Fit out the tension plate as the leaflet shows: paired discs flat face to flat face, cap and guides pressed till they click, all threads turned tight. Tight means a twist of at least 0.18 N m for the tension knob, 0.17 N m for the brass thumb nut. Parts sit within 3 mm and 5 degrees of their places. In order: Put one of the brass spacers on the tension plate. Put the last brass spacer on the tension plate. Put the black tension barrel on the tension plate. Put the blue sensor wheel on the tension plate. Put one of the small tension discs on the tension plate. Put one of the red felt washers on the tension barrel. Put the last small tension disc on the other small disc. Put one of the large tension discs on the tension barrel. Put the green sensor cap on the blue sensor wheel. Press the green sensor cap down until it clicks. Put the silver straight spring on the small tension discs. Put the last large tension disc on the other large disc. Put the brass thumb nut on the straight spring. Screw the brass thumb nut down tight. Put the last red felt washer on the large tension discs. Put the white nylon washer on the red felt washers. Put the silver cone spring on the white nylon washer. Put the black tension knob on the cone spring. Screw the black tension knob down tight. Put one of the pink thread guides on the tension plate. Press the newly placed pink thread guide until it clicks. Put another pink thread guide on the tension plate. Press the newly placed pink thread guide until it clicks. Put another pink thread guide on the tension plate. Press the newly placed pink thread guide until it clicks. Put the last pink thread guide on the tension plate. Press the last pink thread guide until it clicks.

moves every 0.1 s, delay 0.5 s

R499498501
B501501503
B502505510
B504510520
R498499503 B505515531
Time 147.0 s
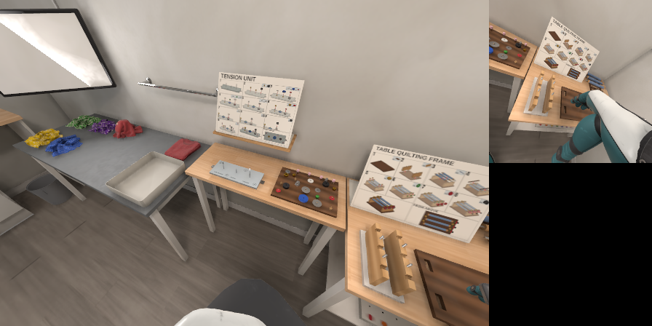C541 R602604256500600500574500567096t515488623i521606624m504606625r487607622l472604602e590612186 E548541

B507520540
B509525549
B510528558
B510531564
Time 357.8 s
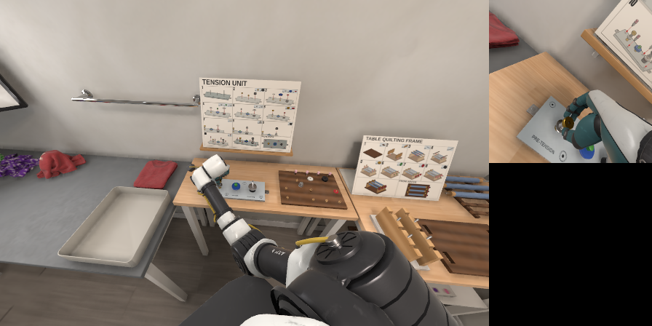C542 R468654384499600499517501599017t514531624i524562625m506563625r490540558l479540553e500622291 E463541

R500498499500530500500t502510498i499495499m500496499
R500498499500515500500t499500500i500499500m500499500r500499500l500499500
Rt500498500i500502500m500502500r500499501l500499501
R500498498t501496500i500504500m500504500
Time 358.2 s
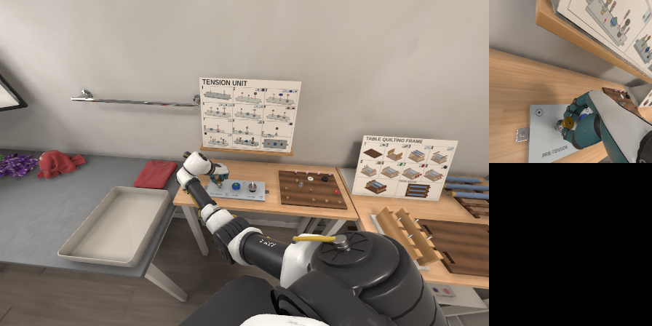C542 R468654384500600500577500564017t515531624i524562625m506563624r490541557l478541552e489610300 E463541

R500498498500491500500t501495500i500507500m500506500r500500502l501500502
R500498499500476500500t501496500r500499504l500500503
R500499498500464500500m500502500l501499503
R500499498500457500500i499501500r500500506l500500502
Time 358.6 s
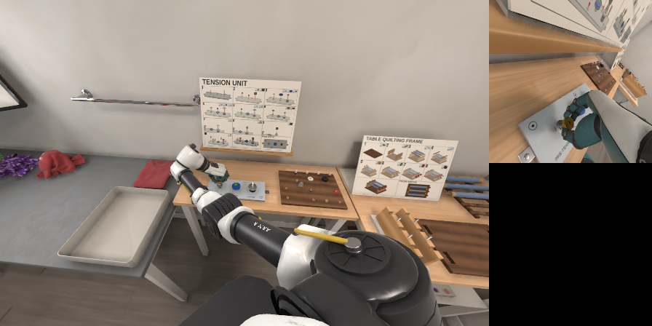C542 R469653384500600500594500533018t514530625i524562626m507563625r490542556l478541551e486601306 E463541

R500498498501453500500t500501500l500500502
R500498499501451500500l500500502
R500498499500451500500r500500502
R501498499500451500500l500500502
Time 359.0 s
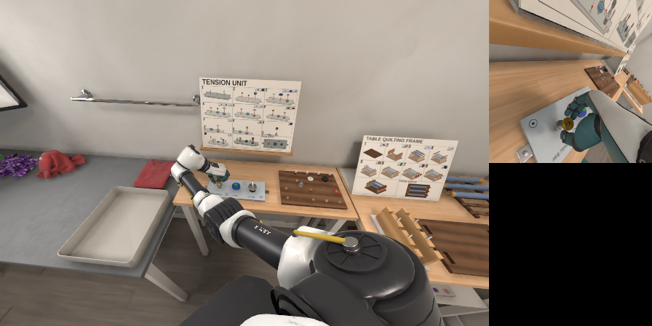C542 R469653384500600500584500554030t515524625i524569626m507569625r490540560l478540554e490610300 E463541

R500498499501452500500
R500498499501452501500l501500501
R499498499500451501500
R500498499500450500500l501499501
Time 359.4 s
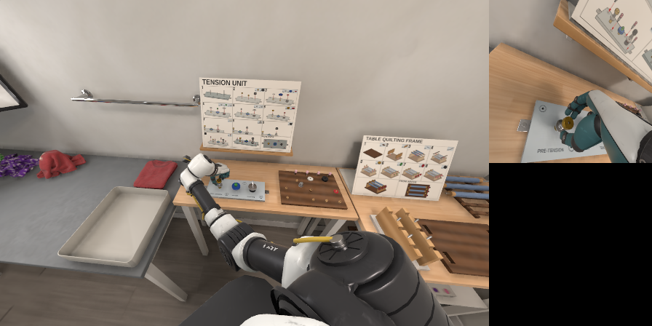C542 R468653384500600500539500592030t515525625i523569626m507569625r490540565l478540557e497620292 E463541

R500498499500451500500
R500498499499451501500
R500498499499455501500t500505500i500494500m500496500
R500498499499472501500
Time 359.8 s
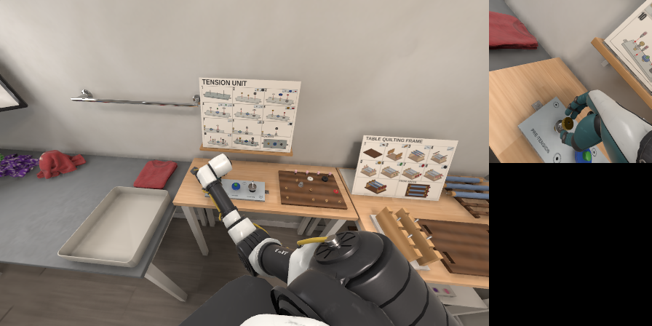C542 R468653384500600500459500591030t515525625i523569626m507569625r490540566l478540559e514626294 E463541

R500498499499489500500t500505500i500494500m500496501
Rt500500499i500494500m500496501
Rt500499500i500494500m500495500
R500498499500500500500i500499499m500494499
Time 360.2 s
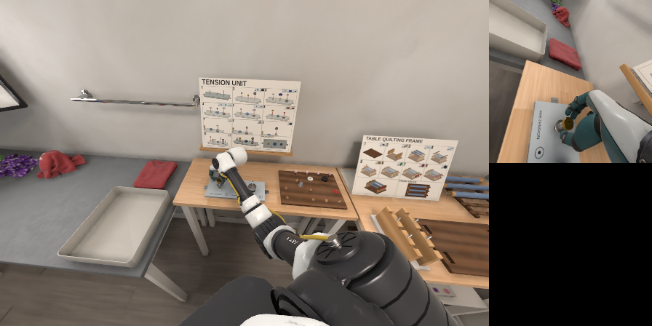C542 R468654384501600501409500541029t515525625i523569626m507569625r490540566l479539559e522620306 E463541

R500499499500503500500t500504500i500496499m500498499
R501499498500520500500t501512497i499493498m500496498r500500498l500500498
R501499498500538500500t501515496i499492498m499495498r500500497
R500498498500547500500t502515496i498491497m499493497l501500497
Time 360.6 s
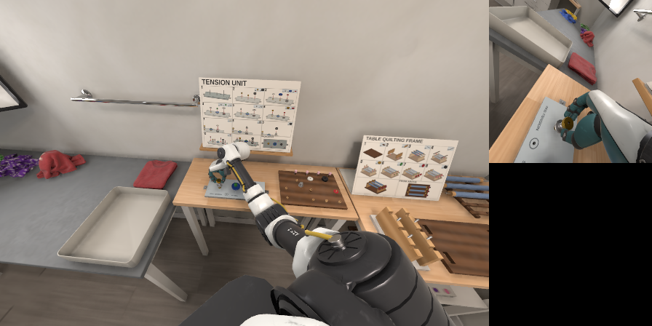C542 R468653384500600500403500525021t515528625i524563626m507564626r490540566l479539559e522618308 E463541

R500498498500549500500t503515496i498490497m499492497r500500497
R500499499500549500500t503516495i498489496m500491496r500500497l501501498
R500498499500549499500t503517495r500500497l500500498
R500498498500549499500t503517494r500500497l500500498
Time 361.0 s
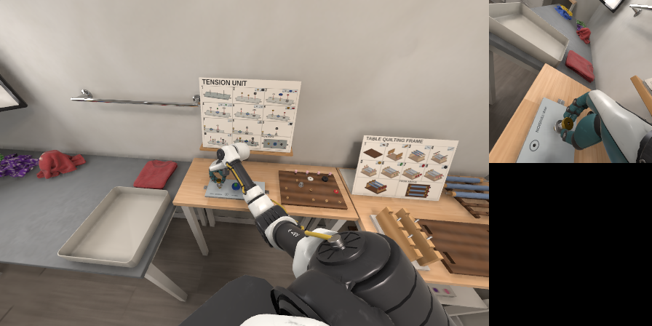C542 R468654384500600500410500543018t514529624i524561626m507562626r490540565l479539558e522622303 E463541

R500498498500549499500l500500498
R500498498500549499500r500501497l500501498
R499498499500550499500
R499498499500550499500
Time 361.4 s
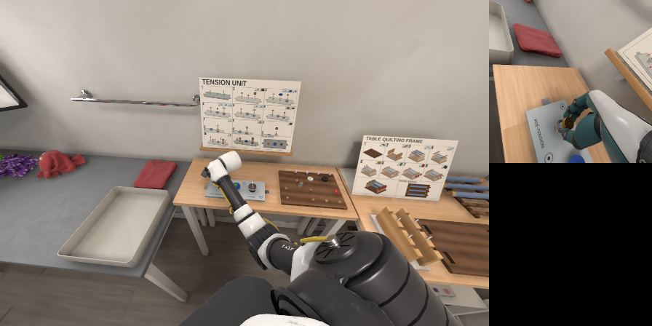C542 R468654384499600499461500592017t514530624i525561626m506562625r490540561l479540555e511626292 E463541

R499498498500548499500r500501499l500501499
R499498498500545499500
R499498499500541500500
R500498499500531500500t502510497i498494498m500495498
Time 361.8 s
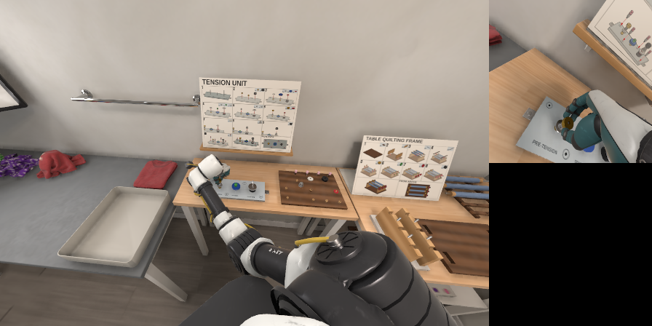C542 R469654384499600500532501595017t515530624i525561626m506562625r490540558l479540553e498620293 E463541

R500498498500516500500t501501500i500499500m500499500
Rt501498500i500502500m500502500
Rt501496500i500504500m500504500
Rt501495500i500509500m500506500r500499502l500499502
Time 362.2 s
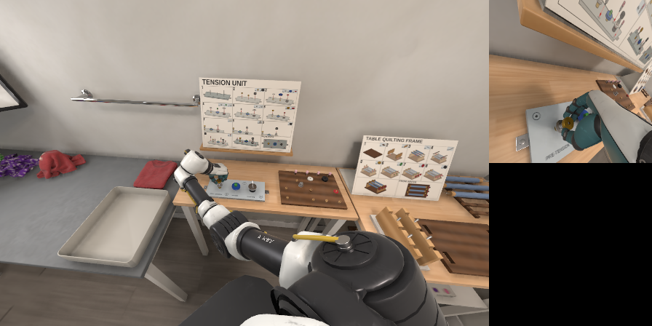C542 R468654384500600500585500552017t514530624i525561626m506562625r490541557l478541552e487606303 E463541

Ri500509499m500505500r500498503
Rt500499501i499505500r500499506l501498505
Ri499500500r500500504
R500497499t500501500l500500503
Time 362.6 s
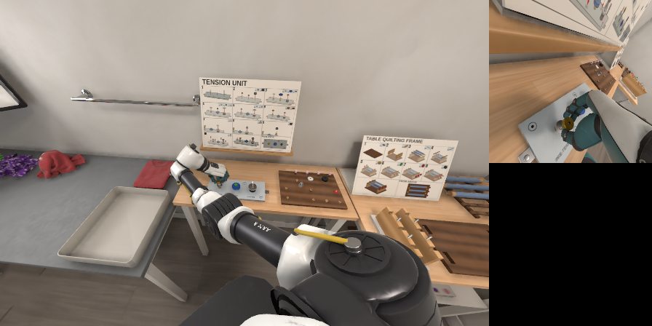C542 R469654384500600501594500533021t514528624i525562626m507564625r490541557l478541552e486601306 E463541

R500497499500493500500r500500502l500500503
R500498499500478500500l500500502
R500499498500466500500r500500502
R500498498500458500500r500500502l500500501
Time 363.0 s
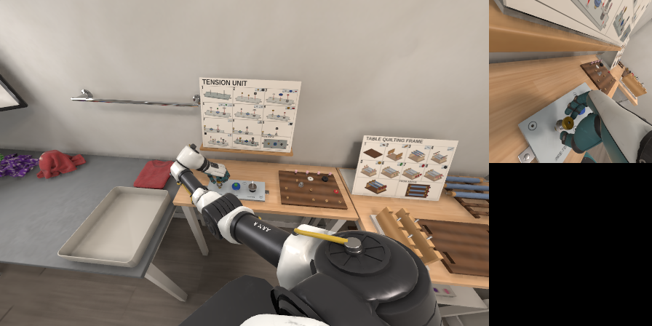C542 R468654384500600500594500533032t515524625i524571625m507569625r491540562l479539555e486601306 E463541

R500498498501453500500
R501499499501452500500
R501498499501452500500
R500498499501451500500
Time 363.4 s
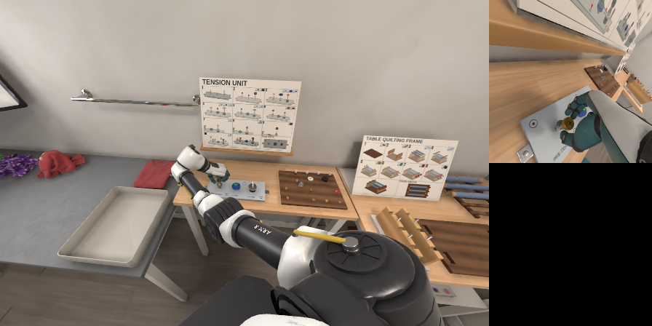C542 R468654384500600500585500553030t515525624i524569626m507569625r491540564l479539559e490610300 E463541

R499498499500451500500
R500498499500450500500
R500498499500451500500
R500499499500451500500
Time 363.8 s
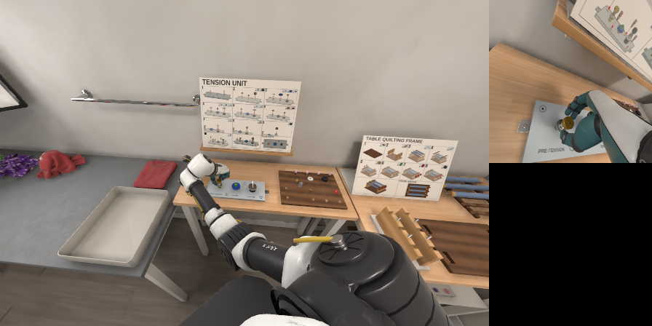C542 R468654384500600500533500595030t515525624i524569626m507569625r491540566l479539560e500622291 E463541

R500498499500451501500
R500498499500450501500
R500498499499454500500t500504500i500495500m500495500
R500497499499470501500
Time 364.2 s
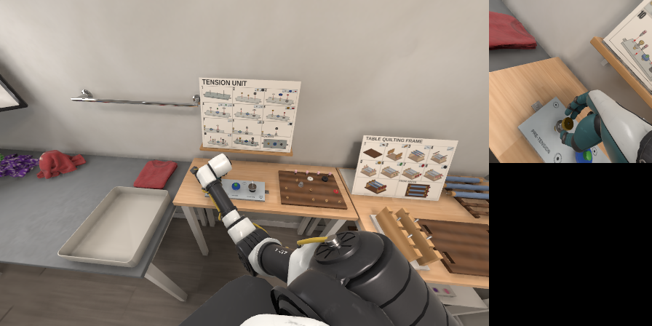C542 R468654384501600500461500592030t515525624i524569626m507569625r491540566l479539560e514626294 E463541

R500497499499487501500t500504500i500494500m500495500
Rt500499500i500494500m500495500
R500498498i500494500m500495500
R500499498500500500500t500501500i500498500m500499500
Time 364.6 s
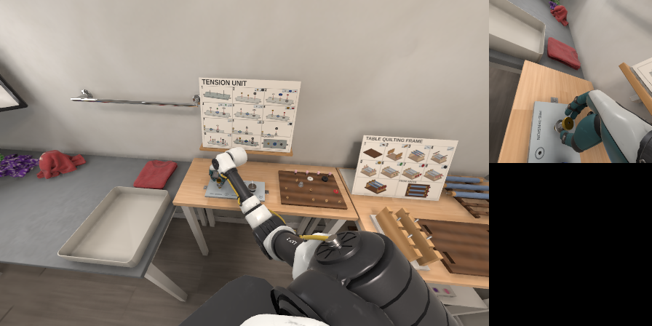C542 R468654384501600501410500543030t515525624i524569626m507569625r491540566l479539560e522620306 E463541

R500499498500502500500t501509498i499496498m499497498r499500499l500500499
R501499498500518500500t501516496i498493497m499494497r500500497l501500497
R501499499500537500500t502519495i498491497m499491496r500500497
R500499499500546500500i498490497r500500497
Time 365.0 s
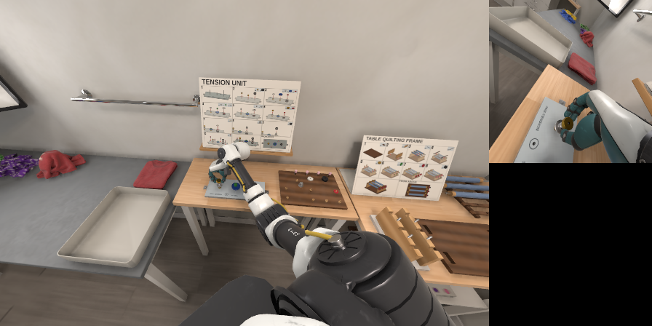C542 R468653384500600500403500525021t515527624i524563626m507563626r491540566l479539560e522618308 E463541

R500499499500549500500m500490496r500500497l501500498
R500499499500549499500i498489496r500500497l500500498
R500499499500549499500r500500497l500500498
R500499499500548499500r500500497l500500498
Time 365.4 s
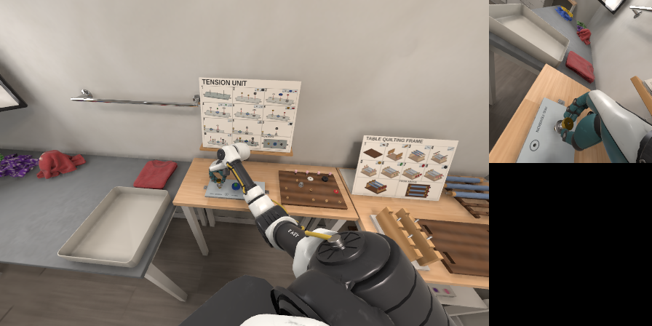C542 R468654384500600500406500535019t515529624i524561625m506562625r490540565l479539558e523620306 E463541

R500499499500549499500
R500499498500549499500t504517495i498490497r500501498l500501498
R500499498500549500500
R500499498500549500500
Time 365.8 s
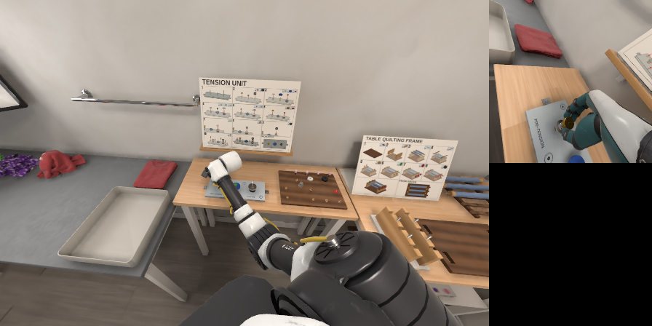C542 R468654384500600500460500592017t514530624i524561625m506562625r490540561l479539555e511626292 E463541

R500499498499548499500r499501499l500501499
R500499498499545499500
R500499498500541500500
R500498497500533500500t505510497i499495498m500494497
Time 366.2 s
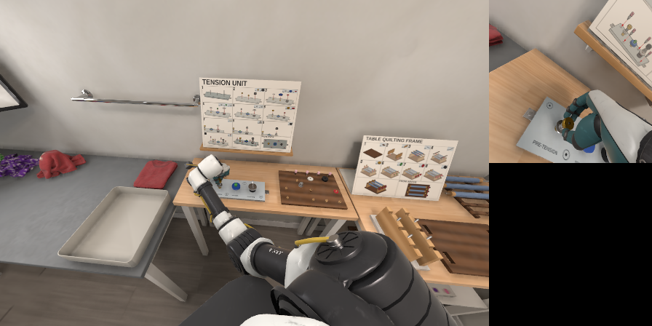C542 R468654384500600500522500597017t513530624i524561625m506562625r491540558l479540553e501622291 E463541

R501498497499518500500t502502500i500499500m500499500
R500498497499506500500t501498500i500502500m500501500
Rt502496500i500504500m500503500
R500498498500494501500t502494500i500508500m500506500r500500502l500499501
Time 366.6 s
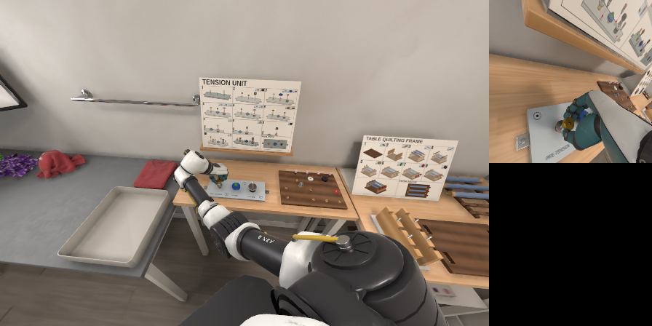C542 R468654384500600500580500561016t511530624i524560625m506562625r490541557l478541552e490610300 E463541

R500498499500479501500t503495500i499507499l500500503
R500499499500467500500t503498501i499505500r500499506l500499504
R500499499501458500500i499501500r500499504l500499502
R500498499501452500500l501498503
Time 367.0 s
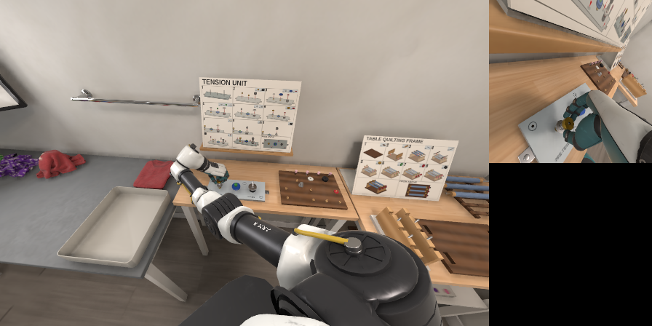C542 R469654384501600500594499533020t510528624i525563626m507564626r490541557l478541552e485601306 E463541

R501498499501449500500i500499500r500500502l501499504
R500498499501447500500r500500502
R500498499501447500500r500500502
R500498499500447500500t501503500i500499500m500498500r500500502
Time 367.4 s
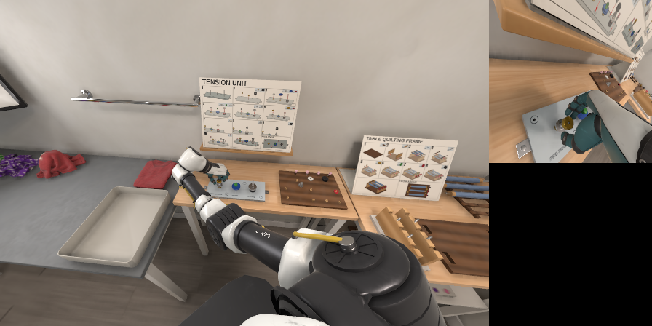C542 R468654384500600499577500564031t514524624i524570625m507569626r490540561l478540555e492614297 E463541

R500497499500461500500t501507500i500495500m500494500r500500502
R499498499500481501500
R499498499500495501500t500506500i500495500m500494500
R499498499t500500499i500495500m500494499
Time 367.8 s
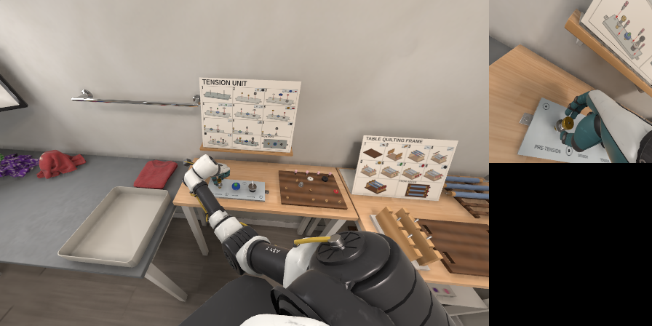C542 R468654384500600500511500599031t514524625i524569625m507570626r490540564l479539559e504624291 E463541

R499499499500499500500i500495500m500499499
Rt500508498i500498499m500496498
R500498498500509500500t501516496i499497498m499494497r500501498l500500498
R500498498500524500500t502521495i499494498m499492497r500500497l501500497
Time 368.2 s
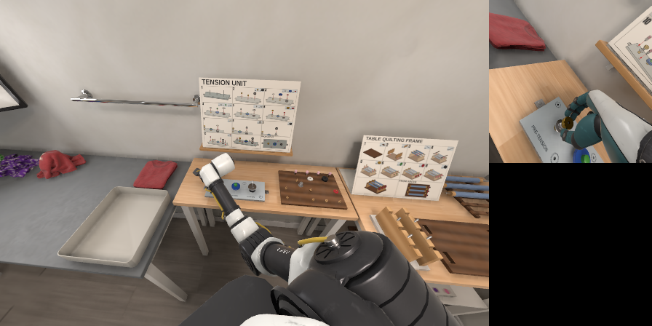C542 R468654384500600500466500594021t515529625i524565625m507565626r490540566l479539559e511626292 E463541

R499498499500532500500t501516496i499494498r500500497
R499498500500535500500t503516495i499493498r500500497l501501497
R500498500500536500500t505518495m500490497r500500497
R500498499500536499500t508520494i498493498m500489496r500500497l500500498
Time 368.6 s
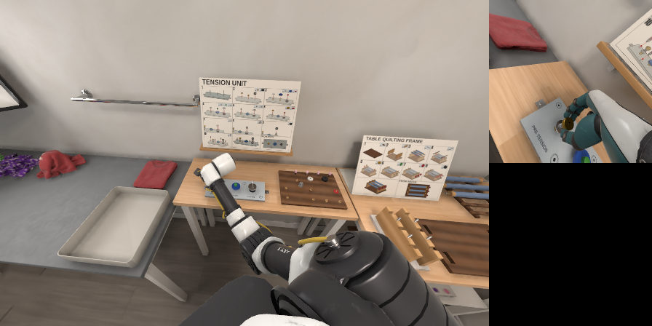C542 R468654384500600500466500594019t515528624i524562625m507563625r490540566l479539559e510626292 E463541

R501498499500535499500t510520494i498494498r500500497l500500498
R501498499500536500500t511520494m499488495l500500498
R501498499500527500500t512520494r500501497l500501498
R500498498500513499500
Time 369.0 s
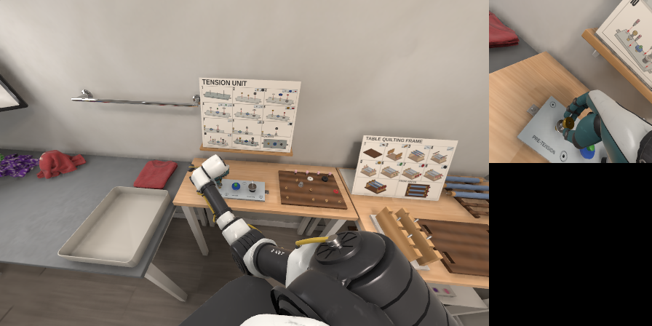C542 R468654384499600499513501599016t510531624i524561625m506563626r490540562l479540555e501623291 E463541

R499498499501504500500
Rt513520493i498491497m500491496r500501499l500501499
hold
hold
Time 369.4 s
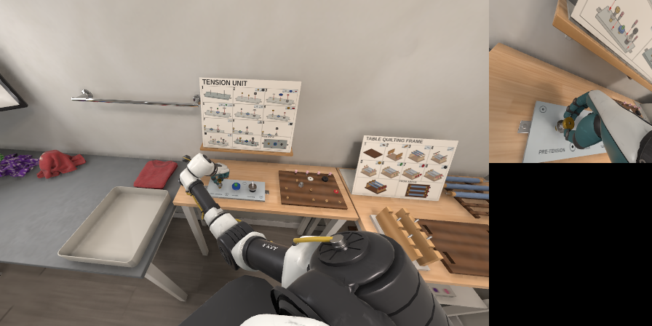C542 R468654384500600500559500580016t509531624i524561625m507564626r490540559l479540553e494616295 E463541

R499498500500507500500t513520493m499491496r499501499
R499498500500513500500
R498498500500510501500
hold
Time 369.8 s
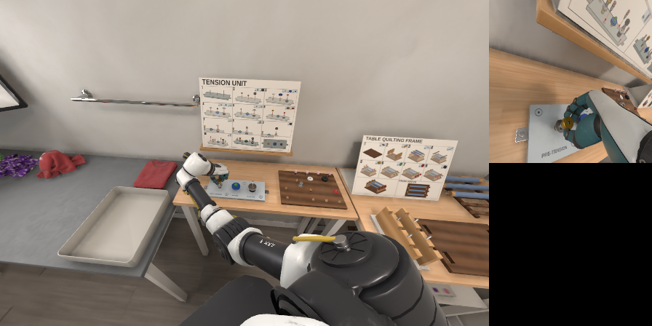C542 R468654384500600500565499576016t511531624i524562625m507561625r490541557l478541551e493615296 E463541

hold
Rt511516496i498493498m500494498r500501500
Rt499506498i499498499m500497499r500501500
Rt495499500i500501500m500501500r500499500
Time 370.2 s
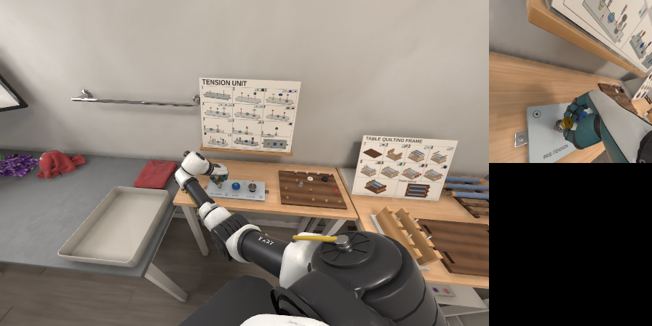C542 R469654384501600500574499568016t511531624i524562625m506561625r490542556l478542551e491613298 E463541

Rt496497500i500503500m500503500r500499500
Rt498496499i500505500m500504499
Rt501493499i500508500m500507499r500500503l500499501
Rt502495500i500505500m500506500r500499504l501498505
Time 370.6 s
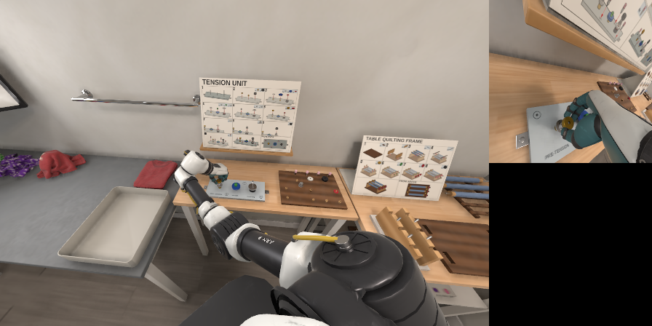C542 R468654384500600500574500567017t515530625i524562625m506562626r490543556l478542551e491613298 E463541

Rt503497500r500499507l500499504
R500497499m500501500l500499503
R500493499t501501500r500500504l500500502
R500488499t501501500
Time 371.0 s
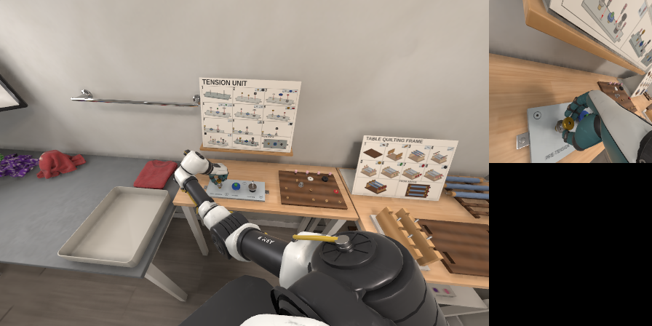C542 R468654384500600500574500567027t512526624i524568625m506567625r490542557l478541551e491613298 E463541

R500486498r500500502l501500502
R499488498
R499492498l500500502
R500496499l500500502
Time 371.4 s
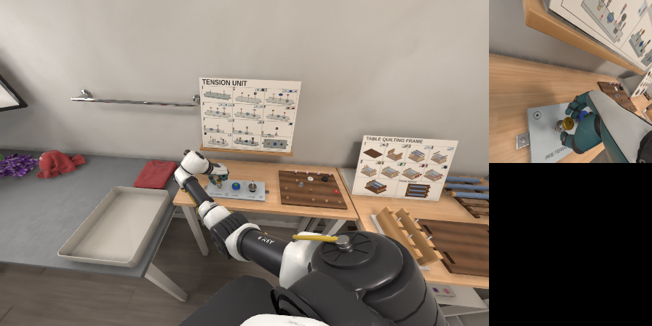C542 R468653384500600500574500567033t514523624i524570625m506571625r490541564l478540556e491613298 E463541

hold
hold
hold
Rt500496501i499505501m500496498
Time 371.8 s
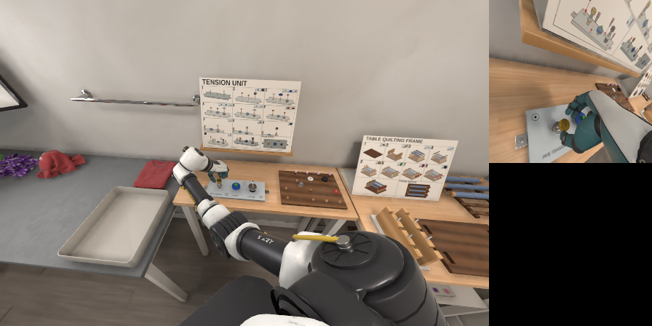C542 R468649384500600500574500567032t515523624i524570625m506571625r490541566l479539558e490612298 E463541

Rt500486502i497517502m499484487
Rt500475501i496526501m499476471
Rt500472499i495527498m500479457
Rt500478497i494518496m501489468
hold
Rm501499494
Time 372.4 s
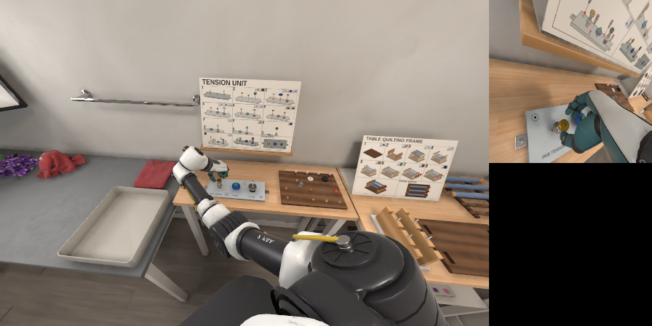C542 R468649384500600500574500567035t515521625i523573626m506568623r490541566l478539560e490612298 E463541

Rm500501496
Ri500501500m500501497
hold
hold
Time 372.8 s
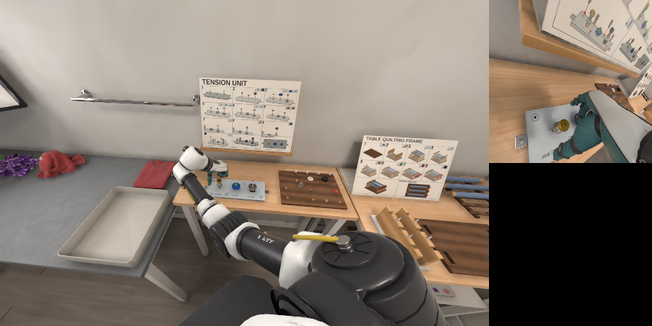C542 R468649384500600500574500567068t515491624i517603624m506543580r490541566l478539560e490612298 E463541

hold
hold
hold
hold
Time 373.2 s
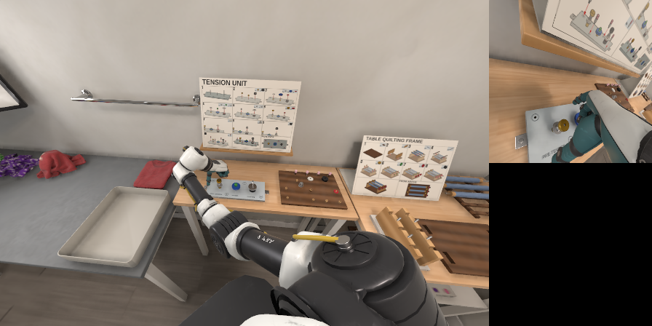C542 R468649384500600500574500567072t515488623i515606623m506544575r490541566l478539560e490612298 E463541

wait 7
R511497499t501515501i500483500
R524496500t501516500i500481498
R538496501t500514497i500484493
R547496501t500510492i501487484
R552497500t500512484i501489486
R553496500t501510486i501490492
R553495500t500511490i500497498
R552494499t500504499
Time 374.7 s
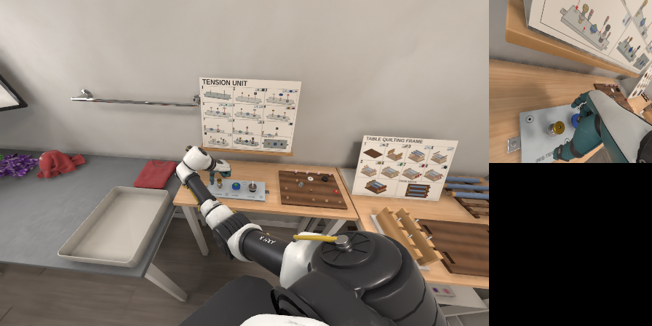C542 R475648385500600500574500567049t516502624i515588623m506544575r490541566l478539560e497616298 E463541

R553495496500498499500t500503499i501495499m500500499r500500499l501500499
R552498495500497499500i500496500r500499500l501500500
R551504495500496500500t500503499
R551510496500496500500t500501499i500499500
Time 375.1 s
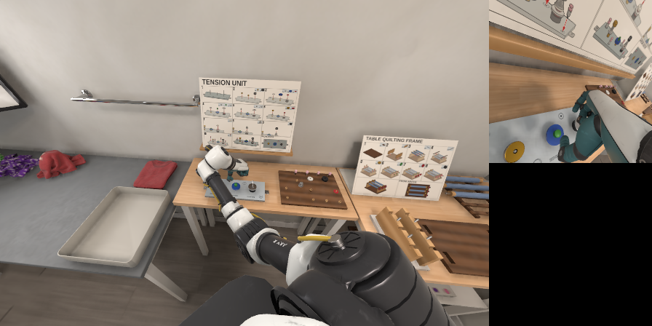C542 R497647385499600500574500567028t516516608i516574608m506544575r490541566l478539560e514623298 E463541

R551513498500496500500t501505499i501495498m500500498r500501498l500500498
R550513501500495500500t500501500i500499500m500500501r500501500l500499500
R550512504500494500500i500502501m500500501r500500501l500500501
R550511507500494500500
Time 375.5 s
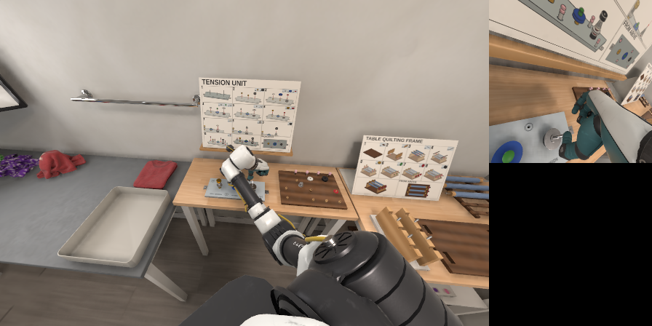C542 R520647384500600500572500570022t516520607i517570607m506544574r490540566l479539559e538626298 E463541

R549508511500494500500
R546505514500493500500t501500500
R536502513500493500500
R523501509501493500500
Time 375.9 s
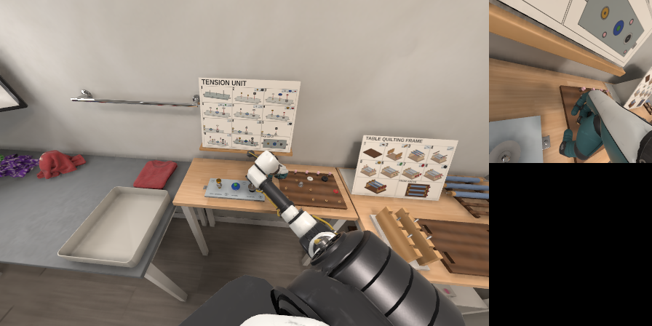C542 R541653385500600500566500575017t517524606i517568607m506544574r490540565l479539559e566619295 E463541

R510500504
R503498500
hold
hold
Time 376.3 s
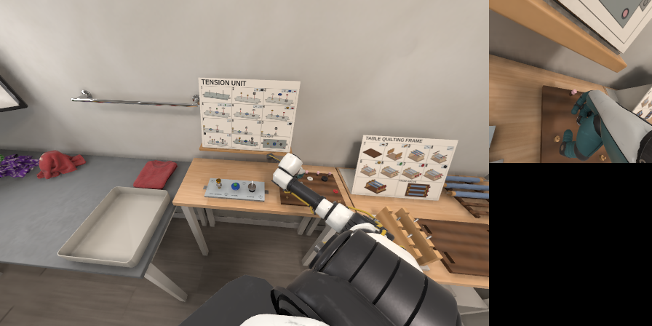C542 R560657389500600500560501580020t516523606i517571608m506544574r490540566l479539560e582607296 E463541

hold
hold
R499499500
hold
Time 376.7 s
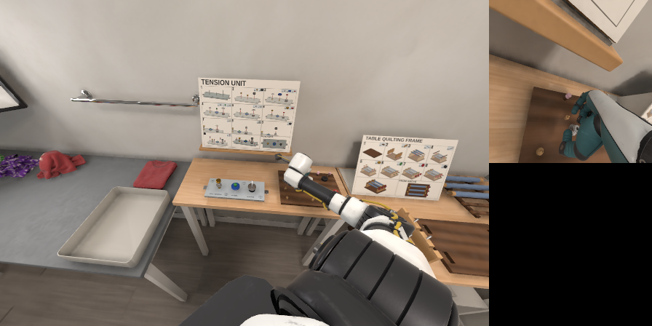C542 R566657392500600500555500584019t517523606i517571608m506544574r490540566l479539560e587600297 E463541

R499499500
hold
hold
B500500499
B502499489
